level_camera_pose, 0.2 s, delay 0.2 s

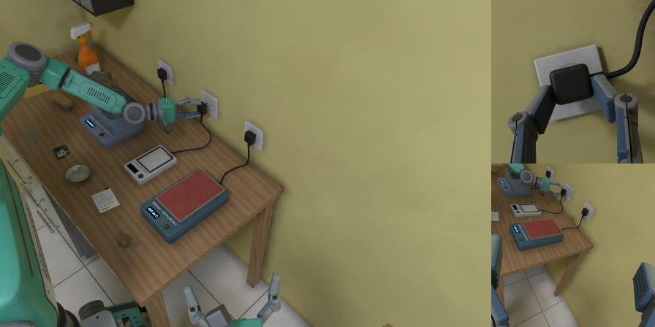R 12 558 258, -9 27 96, 99 -12 12, 116. L -122 834 1034, 94 10 31, -10 100 -2, 40. Base. Camera 965, 4 73 68, 100 -6 0
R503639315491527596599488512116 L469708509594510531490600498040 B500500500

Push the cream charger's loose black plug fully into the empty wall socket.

R503639314491527596599488512116 L473708512594510532490600498030
